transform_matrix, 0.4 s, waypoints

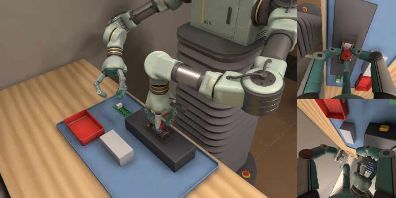R 530 -96 155, 50 60 -62, -79 61 -5, 52, tips 0 -34 135, 29 17 135, -29 17 135. L 467 85 104, 0 0 -100, 75 66 0, 32, tips 0 24 146, 20 -12 147, -21 -12 146. Base. Camera 882 572 725, -47 -62 -62, -77 63 -4
right matrix: -0.341 -0.794 0.503 0.530 -0.518 0.605 0.604 -0.096 -0.784 -0.054 -0.618 0.155; gripper: 0.052; thumb: 0.000 -0.034 0.135; index: 0.029 0.017 0.135; middle: -0.029 0.017 0.135
left matrix: -0.662 0.750 -0.001 0.467 0.750 0.662 0.003 0.085 0.002 0.001 -1.000 0.104; gripper: 0.032; thumb: 0.000 0.024 0.146; index: 0.020 -0.012 0.147; middle: -0.021 -0.012 0.146
base: 0.000 0.000 0.000

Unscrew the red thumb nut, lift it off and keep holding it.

right index: 0.030 0.017 0.135
left matrix: 0.319 0.948 0.000 0.466 0.948 -0.319 0.004 0.085 0.004 -0.002 -1.000 0.105; thumb: 0.000 0.023 0.146; index: 0.021 -0.012 0.147
